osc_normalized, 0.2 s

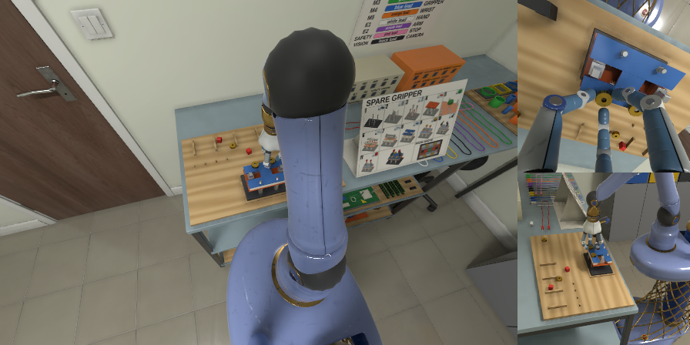R 431 -32 116, 0 0 -100, 14 99 0, 29, tips 0 -22 147, 20 11 147, -19 11 147. Base. Head -15 57. Camera 7 132 728, 52 -14 -84, -27 -96 0

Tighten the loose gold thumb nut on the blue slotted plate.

[0.001, 0.001, -0.014, 0.001, -0.001, 0.527, 0.60, 0.000, 0.000, 0.000, 0.000, 0.000, 0.000, 0.000, 0.000, 0.000, 0.000, 0.000, 0.000, 0.000, 0.000]
